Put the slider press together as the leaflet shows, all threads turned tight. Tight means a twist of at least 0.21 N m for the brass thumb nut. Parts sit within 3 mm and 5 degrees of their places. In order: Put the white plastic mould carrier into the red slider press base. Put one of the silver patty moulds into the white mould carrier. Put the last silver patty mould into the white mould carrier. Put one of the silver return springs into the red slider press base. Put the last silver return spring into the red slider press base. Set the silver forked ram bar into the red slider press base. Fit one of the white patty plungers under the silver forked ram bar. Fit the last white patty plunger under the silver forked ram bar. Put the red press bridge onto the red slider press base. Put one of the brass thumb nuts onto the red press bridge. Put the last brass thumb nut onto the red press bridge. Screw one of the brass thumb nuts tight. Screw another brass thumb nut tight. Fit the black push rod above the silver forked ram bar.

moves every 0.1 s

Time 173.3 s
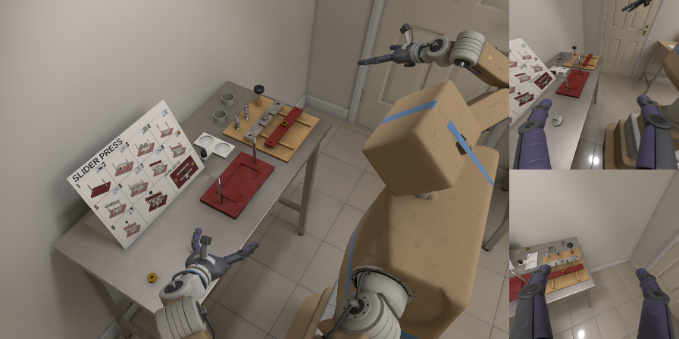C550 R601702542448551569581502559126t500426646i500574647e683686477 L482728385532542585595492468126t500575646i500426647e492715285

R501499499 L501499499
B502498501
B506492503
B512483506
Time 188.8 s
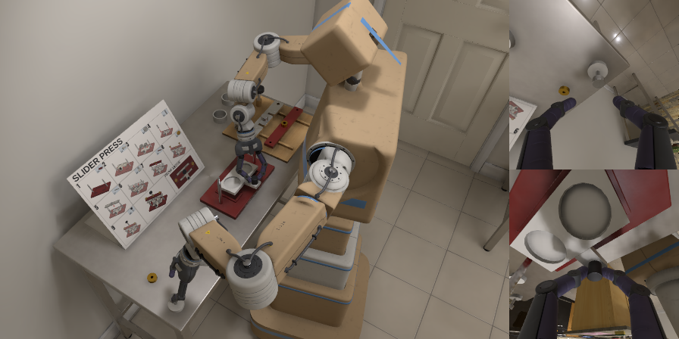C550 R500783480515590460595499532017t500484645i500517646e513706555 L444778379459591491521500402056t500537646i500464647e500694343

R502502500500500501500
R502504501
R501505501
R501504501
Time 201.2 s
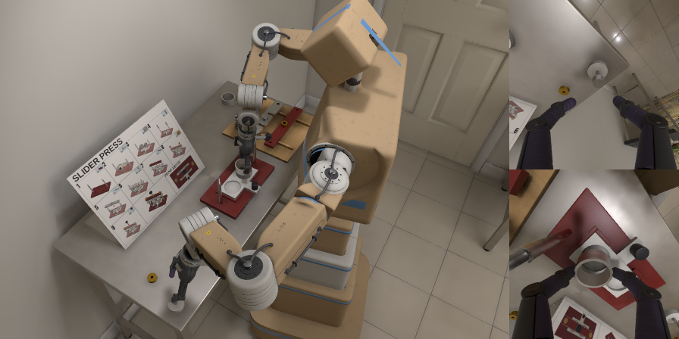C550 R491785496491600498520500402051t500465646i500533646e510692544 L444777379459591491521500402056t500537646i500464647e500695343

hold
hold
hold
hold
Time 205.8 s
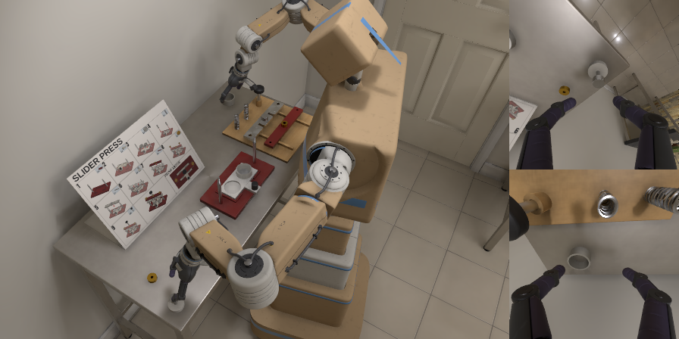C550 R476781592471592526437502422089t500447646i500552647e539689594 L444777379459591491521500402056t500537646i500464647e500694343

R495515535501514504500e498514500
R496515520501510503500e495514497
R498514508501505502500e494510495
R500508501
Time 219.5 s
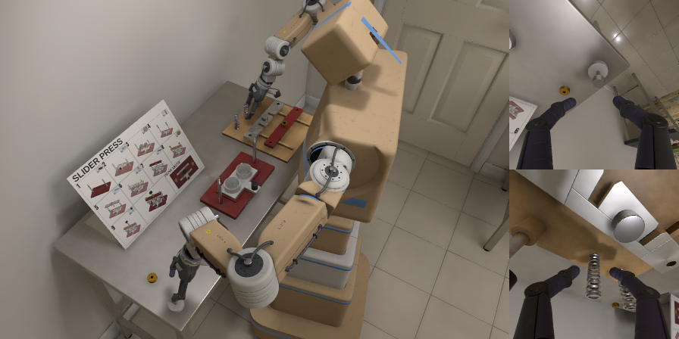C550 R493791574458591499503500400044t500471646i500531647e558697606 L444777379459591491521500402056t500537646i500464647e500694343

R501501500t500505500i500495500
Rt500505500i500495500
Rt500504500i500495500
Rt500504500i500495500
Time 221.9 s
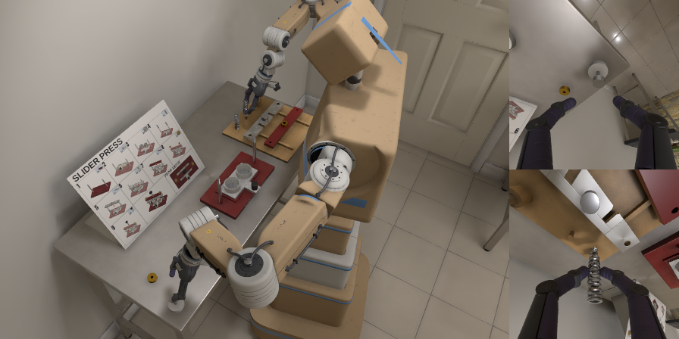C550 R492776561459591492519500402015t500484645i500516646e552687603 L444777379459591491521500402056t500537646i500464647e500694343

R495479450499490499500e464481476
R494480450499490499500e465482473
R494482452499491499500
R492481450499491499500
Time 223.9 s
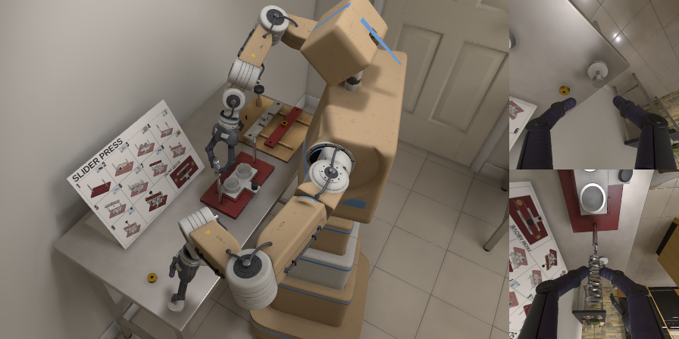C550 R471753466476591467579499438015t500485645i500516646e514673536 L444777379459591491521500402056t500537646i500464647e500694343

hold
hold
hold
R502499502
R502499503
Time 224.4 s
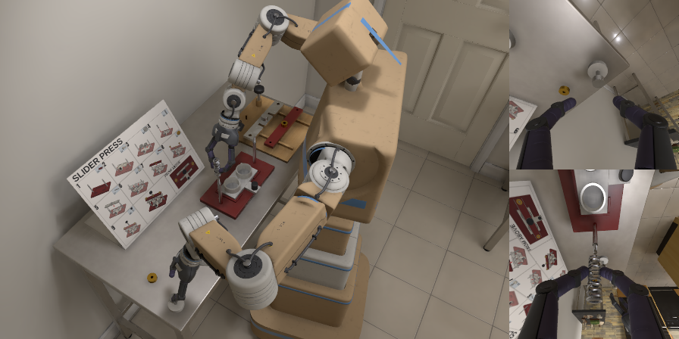C550 R471753466475591467579499439015t500485645i500516646e514673536 L444777379459591491521500402056t500537646i500464647e500694343

hold
hold
hold
R502500500
R502503499500500499500
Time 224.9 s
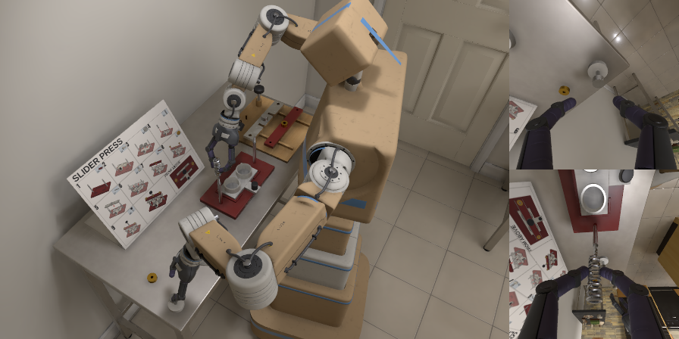C550 R472753466475591467579499439015t500485645i500516646e514673537 L444777379459591491521500402056t500537646i500464647e500694343

R502505499
R502507500501500499500
R502510501
R502513501
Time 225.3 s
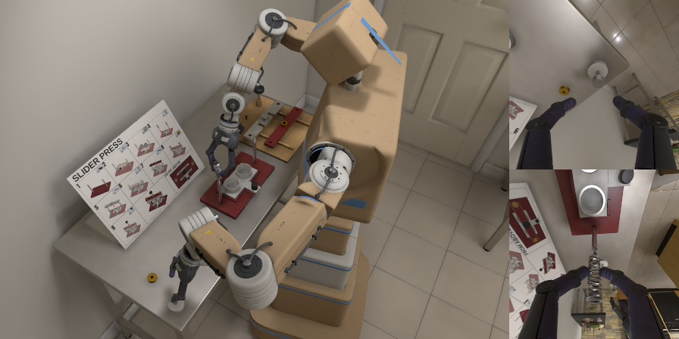C550 R472757466477592468579498439015t500485645i500516646e513675535 L444777379459591491521500402056t500537646i500464647e500694343

R502514501
R502515501
R502515501
R502517500
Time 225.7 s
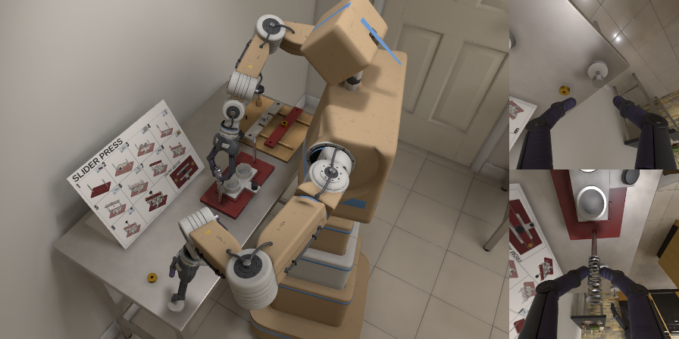C550 R472763466477592468579498439015t500485645i500516646e512680535 L444777379459591491521500402056t500537646i500464647e500694343

R502526501
R501532501
R501535501
R502535501e498525494
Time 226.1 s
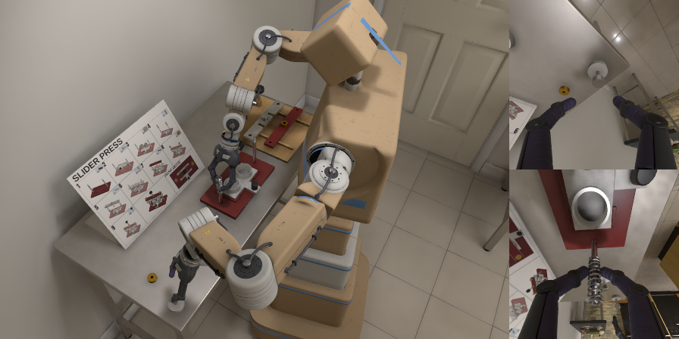C550 R472775466477592468579498439015t500485645i500516646e510689533 L444777379459591491521500402056t500537646i500464647e500694343

R502530501e499521493
R502524501e500520495
R502517501e500520498
R502511501
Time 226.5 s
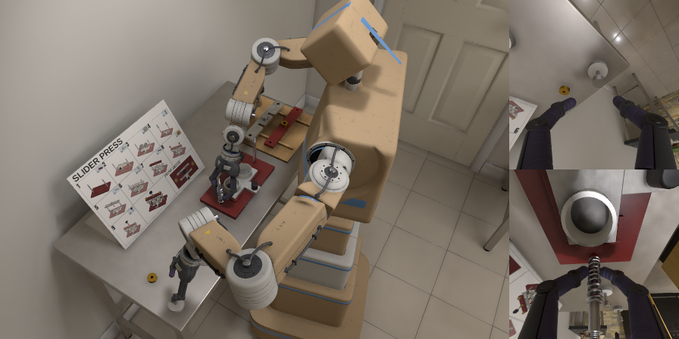C550 R472788466477592468579498439015t500485645i500516646e510698532 L444777379459591491521500402056t500537646i500464647e500694343

R502505501
hold
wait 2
R501499501t500504499i500494498
Rt500501500i500500501
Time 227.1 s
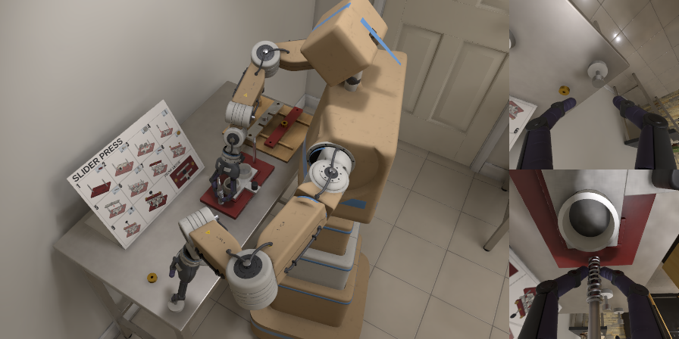C550 R472790466477592468579498439015t500484645i500516646e510699532 L444777379459591491521500402056t500537646i500464647e500694343

Rt500498500i500502500
R502496501t500496500i500504500
R503488502t500489500i500510499
R503479503t500480500i500520500
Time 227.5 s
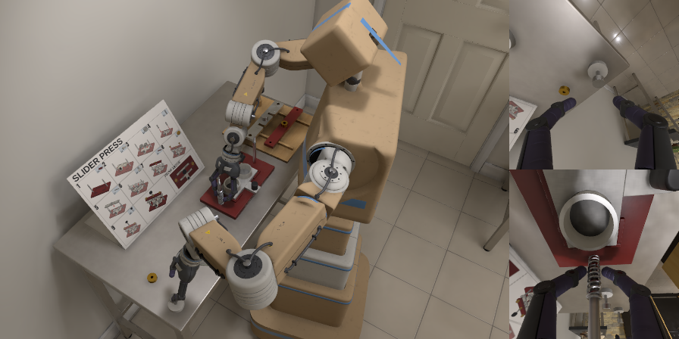C550 R472788466477592468579498439026t500479646i500521647e510698533 L444777379459591491521500402056t500537646i500464647e500694343

R503474504i500517500
R504473505
R505473505500501500500t500497500
R505475507500503500500
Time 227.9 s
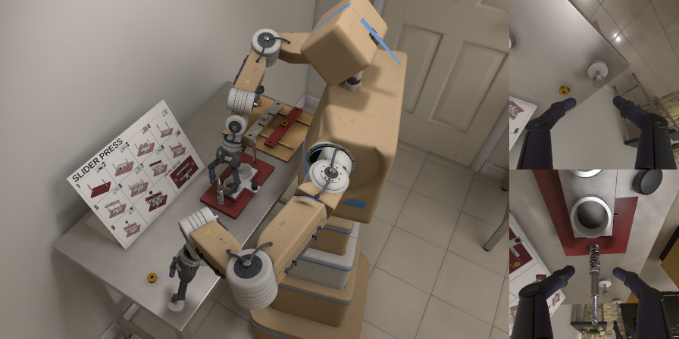C550 R473778468476592468578499438058t500462646i500537647e510691536 L444777379459591491521500402056t500537646i500464647e500694343

R506477518500509499500
R507480531501515499500
R509484543501517499500
R510487551501517498500e507487536
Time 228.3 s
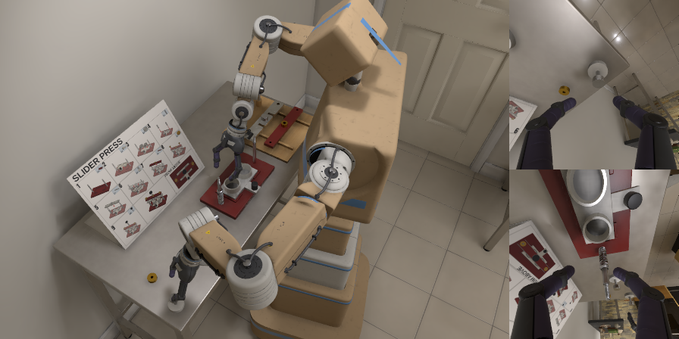C550 R475770477472592472568499427059t500462646i500537647e511685547 L444777379459591491521500402056t500537646i500464647e500694343

R510490555501516498500e510488539
R510492554501515498500e512491538
R510493555501515499500e515493540
R509494554501514499500e517494538
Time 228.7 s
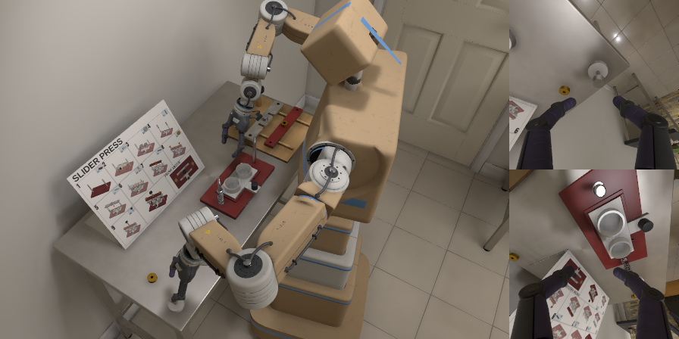C550 R479766500468593480549498413059t500462646i500537647e517680564 L444777379459591491521500402056t500537646i500464647e500694343

R509495556501514498500e520495538
R510495556501514498500e522496536
R510496555501514499500e523497532
R509497555501515499500
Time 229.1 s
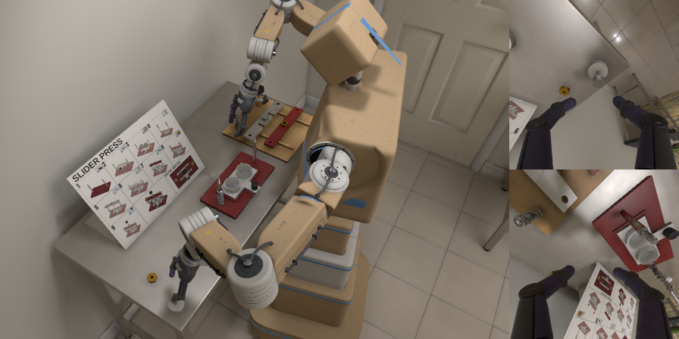C550 R482764523466593487530498405059t500462646i500537647e527678580 L444777379459591491521500402056t500537646i500464647e500694343

R509498555501516498500
R509499554501516498500
R507502550501517499500
R506506545501517499500
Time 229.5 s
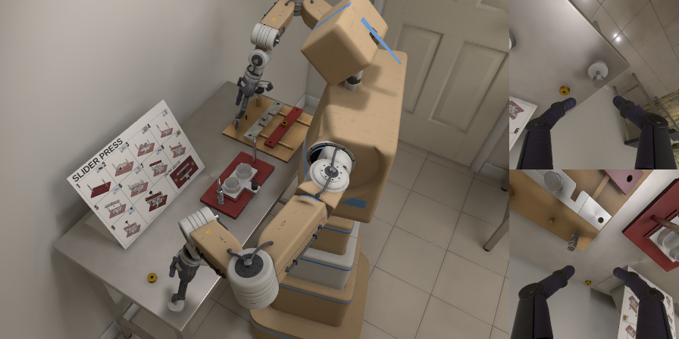C550 R486764549466594497503498400059t500462646i500537647e538680592 L444777379459591491521500402056t500537646i500464647e500694343

R504512532501515499500
R501516517501511499500e497506499
R499517507501506500500
R499516502
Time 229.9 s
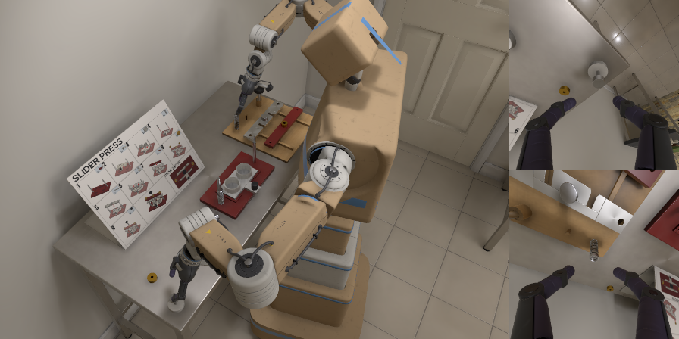C550 R486770559467594503487499401059t500462646i500537647e540683594 L444777379459591491521500402056t500537646i500464647e500694343

R500509500
hold
hold
R502499500500500500500
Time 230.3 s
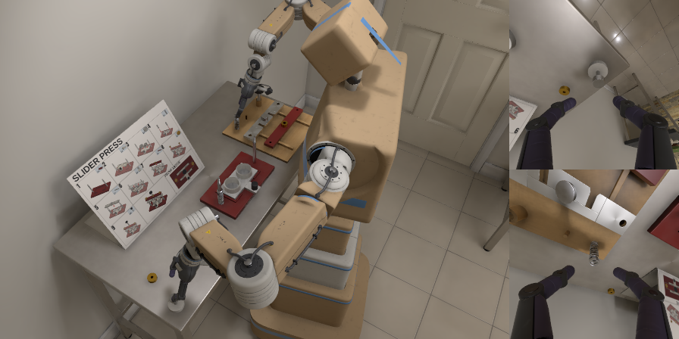C550 R486774559467594504486499401059t500462646i500537647e539685594 L444777379459591491521500402056t500537646i500464647e500694343

R501500500t500505500i500495500
R500507501
R499515501t500505500i500495500
R499520501t500505500i500495500
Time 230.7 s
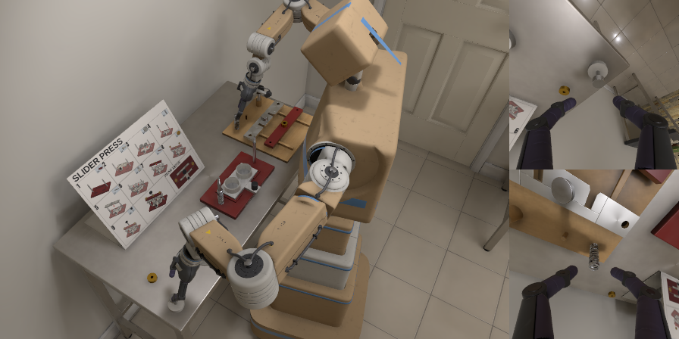C550 R485778559468595504486500401049t500467646i500533647e538687594 L444777379459591491521500402056t500537646i500464647e500694343

R499521501500500500500t500505500i500495500
R499518501t500505500i500495500
R499515501t500505500i500495500
R499514501t500505500i500495500
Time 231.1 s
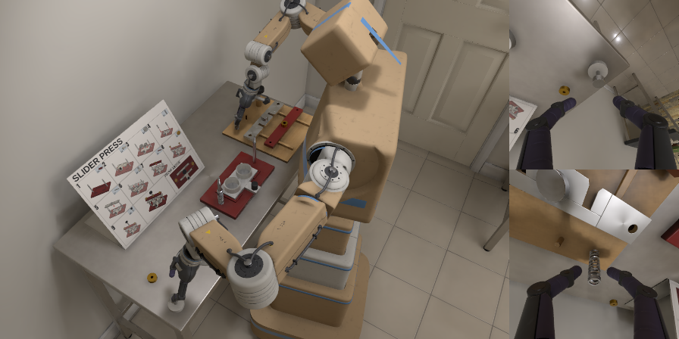C550 R484786559468595504486500401036t500474646i500527647e537693593 L444777379459591491521500402056t500537646i500464647e500694343

R499514500t500505500i500495500
R500513500t500505500i500495500
R500510501t500505500i500495500
R501505501t500505500i500495500
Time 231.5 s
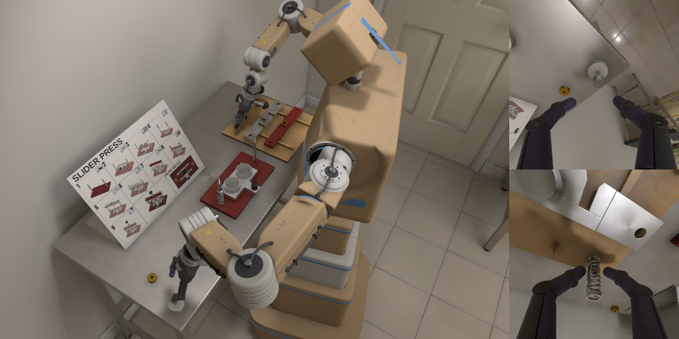C550 R484792559468595504486500401024t500480646i500521647e536697592 L444777379459591491521500402056t500537646i500464647e500694343

Rt500505500i500495500
Rt500505500i500495500
Rt500505500i500495500
Rt500501499i500498499
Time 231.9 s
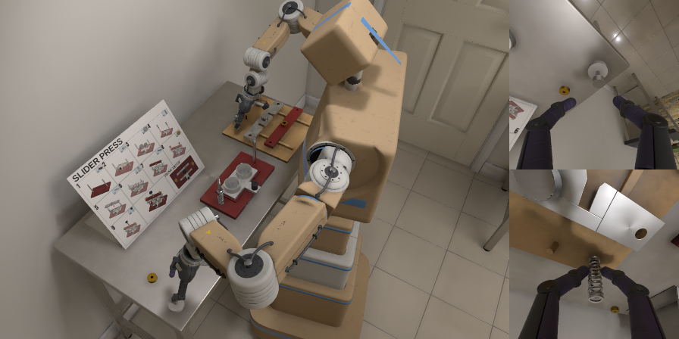C550 R484792559468595504486500401016t500485646i500517647e536697592 L444777379459591491521500402056t500537646i500464647e500694343

Rt500504498i500493497
Rt500507497i500488495
Rt500508497i500487495
Rt500509497
hold
R501498500
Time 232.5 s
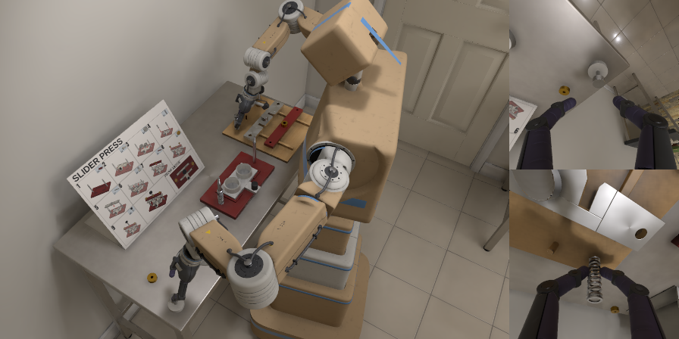C550 R484792559468595504486500401014t500485646i500516646e536697592 L444777379459591491521500402056t500537646i500464647e500694343

R501489500
R502478500500499500500
R504471496500495500500e501481501
R505468490500491500500e502477500
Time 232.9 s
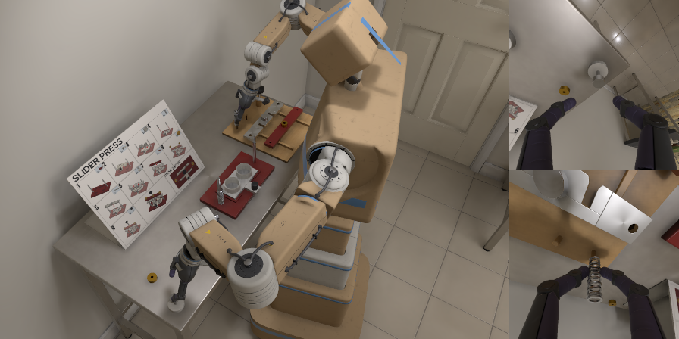C550 R484785558467594503489500401014t500485646i500516646e537692593 L444777379459591491521500402056t500537646i500464647e500694343

R510465478500488500500
R514463467500485499500
R516464461500485499500
R516466459500485499500
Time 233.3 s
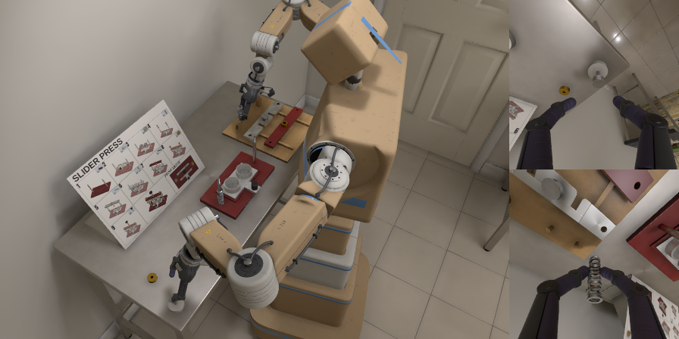C550 R489770546467595497509500400014t500485646i500516646e536682591 L444777379459591491521500402056t500537646i500464647e500694343

R517466457500485499500
R517467456500485499500
R518468456500485500500e490472475
R518471456500484500500e491473473
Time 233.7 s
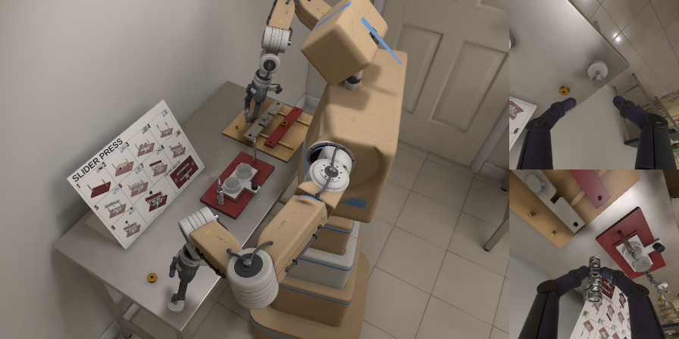C550 R495756527469595490531501405014t500485646i500516646e531670581 L444777379459591491521500402056t500537646i500464647e500694343

R517478460499483499500
R514487466499484499500
R508499481499488499500
R504508492500493499500
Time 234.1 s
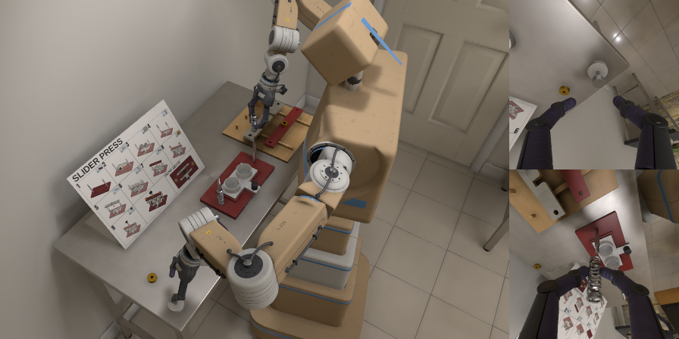C550 R501751513472595484551500414014t500485646i500516646e528665574 L444777379459591491521500402056t500537646i500464647e500694343

R502507498
R502502500499499500500
hold
hold
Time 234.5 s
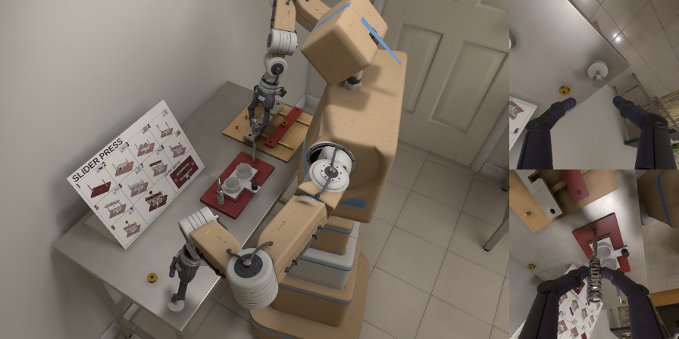C550 R501753512474595483553499415014t500485646i500516646e527667574 L444777379459591491521500402056t500537646i500464647e500694343

R501501500
R501504500
R501507500501500500500
R502509501
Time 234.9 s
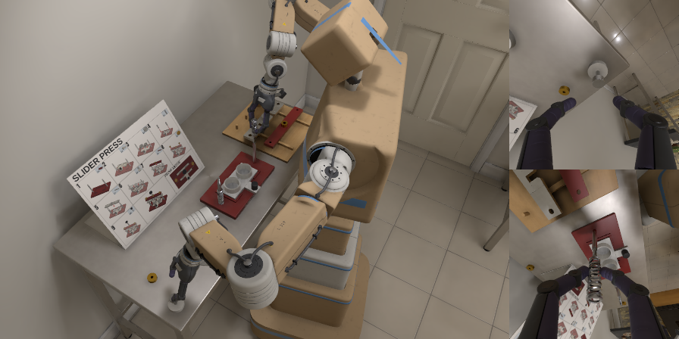C550 R501755512474595483553500415014t500485646i500516646e526669573 L444777379459591491521500402056t500537646i500464647e500694343

R502511501
R502513501
R501514501
R502514500
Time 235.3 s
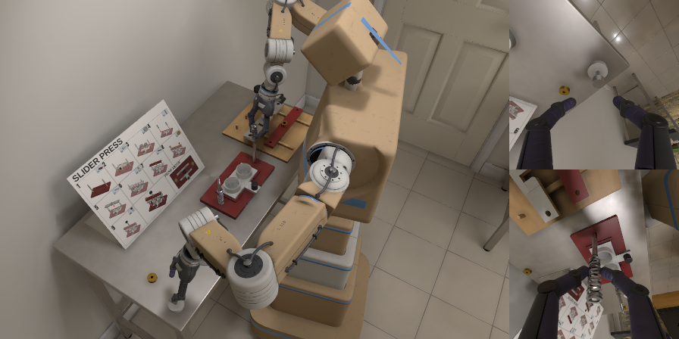C550 R501761512474595484553500415014t500485646i500516646e523673573 L444777379459591491521500402056t500537646i500464647e500694343

R502515500
R501519501
R501526501e494519500
R502532501
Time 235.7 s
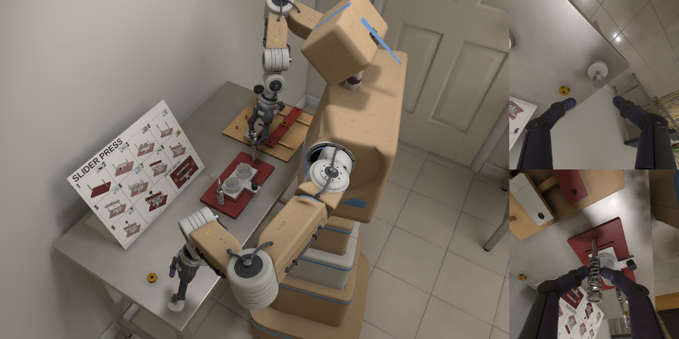C550 R501770512474595484553500415014t500485646i500516646e521680572 L444777379459591491521500402056t500537646i500464647e500694343

R502534500
R502534500
R502529501
R502522501
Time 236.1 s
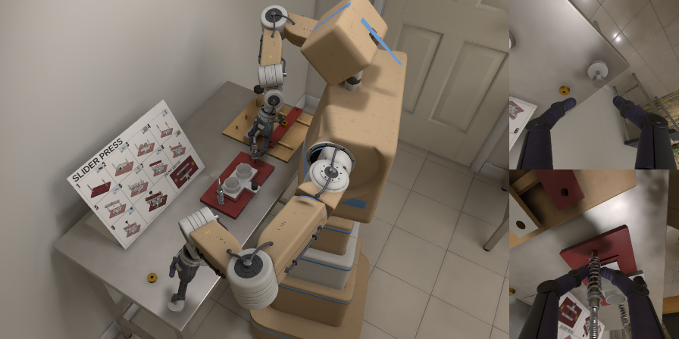C550 R501783512474595484553500415014t500485646i500516646e519693571 L444777379459591491521500402056t500537646i500464647e500694343

R502516501
R501510501
R501504500
hold
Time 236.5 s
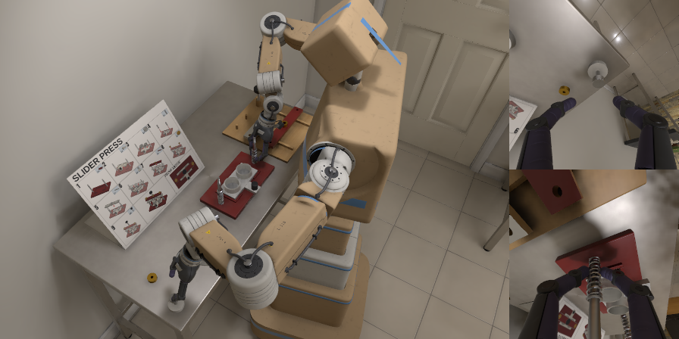C550 R501790512474595484553500415014t500485646i500516646e519698571 L444777379459591491521500402056t500537646i500464647e500694343

hold
hold
R501499501t500504498i500494498
R501500501t500499500i500499500
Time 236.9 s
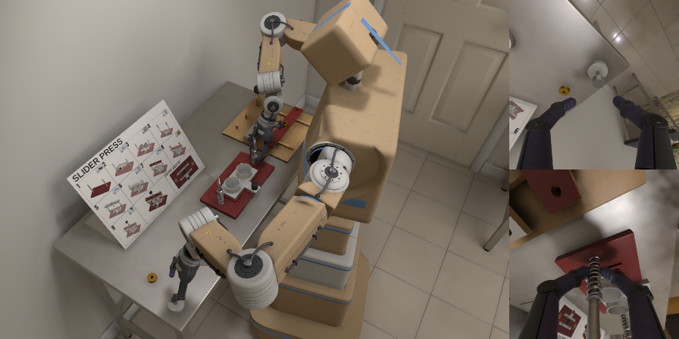C550 R501790512474595484553500415015t500485646i500516646e519698571 L444777379459591491521500402056t500537646i500464647e500694343

R501499501t500498500i500502500
R502497501t500496500i500504500
R503488501t500489500i500511500
R503479502t500480500i500520500
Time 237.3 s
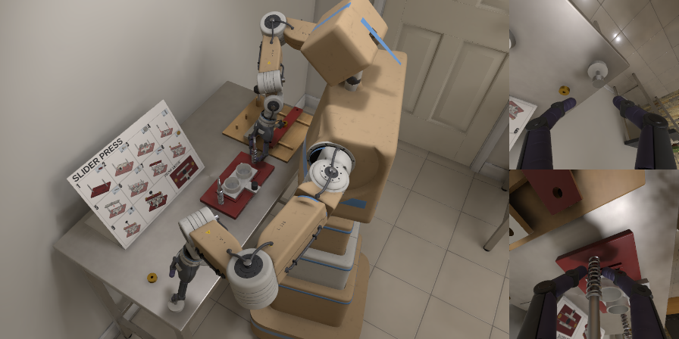C550 R501788512474595484553500415026t500479646i500521646e519696572 L444777379459591491521500402056t500537646i500464647e500694343

R504474502i500516500
R505474503e502477501
R505473503500501500500e503476501
R505477506499502498500e507479507
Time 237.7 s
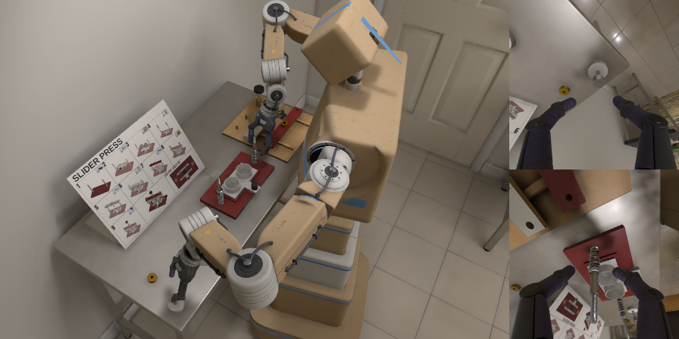C550 R502777513473595484553500415058t500462646i500536646e520687572 L444777379459591491521500402056t500537646i500464647e500694343

R506493520498505494500
R507508536498507491500
R507511549499507492500
R508509555499506495500
